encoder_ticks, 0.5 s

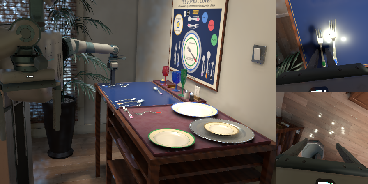R joints 109 105 -80 130 -74 115 -102, 274 -549 222, 0 0 -100, -77 -64 0, 128. L joints 105 107 -109 69 87 -84 -14, 223 889 18, 0 0 -100, 40 -92 0, 28. Torso joints 655. Base. Camera 625 -1240 532, -9 96 -26, 99 11 4
3290,3244,1143,3523,1201,3359,884,128,3247,3271,805,2832,3041,1092,1890,28,655,0,0,2048

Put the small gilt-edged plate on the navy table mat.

3290,3244,1143,3523,1200,3359,883,128,3235,3277,866,2880,3024,1042,1928,28,655,0,0,2048
